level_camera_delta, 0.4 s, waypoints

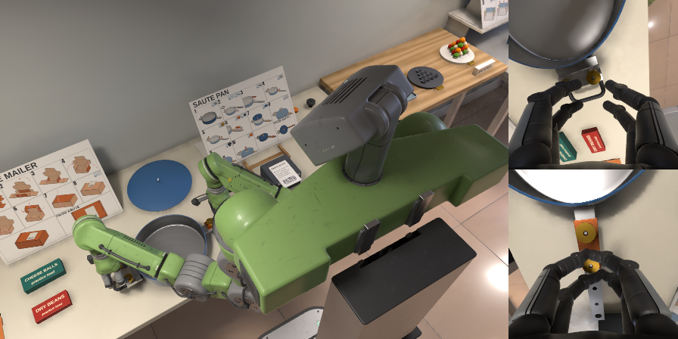R -156 1152 762, 0 100 1, -48 -1 88, 0, tips 19 -10 148, 18 0 144, -18 14 148, -18 5 141. L -459 1123 525, 0 100 0, 24 0 -97, 33, tips 18 24 146, 18 -25 146, -18 -24 147, -18 24 147. Base. Camera 2041, -3 77 64, 100 3 0

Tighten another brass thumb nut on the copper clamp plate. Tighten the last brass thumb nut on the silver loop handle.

R501503497499500500518t500494498i500519503m500502498r500473508 L500500500500500500499t500500500i500500500m500501500r500500500 B500500500
